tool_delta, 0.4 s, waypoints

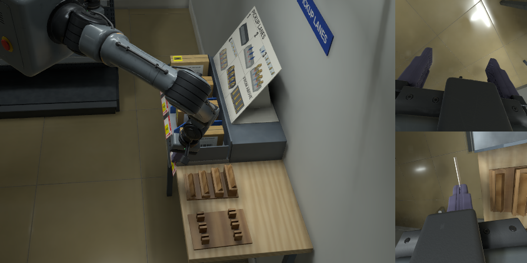R 6 1281 1136, -31 94 16, 95 29 13, 0. L -381 1243 1850, 0 100 0, 78 0 -62, 94. Base. Camera 1397, 5 71 70, 100 -7 0

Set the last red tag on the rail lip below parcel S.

R595491543447501489500 L500500500 B500500500
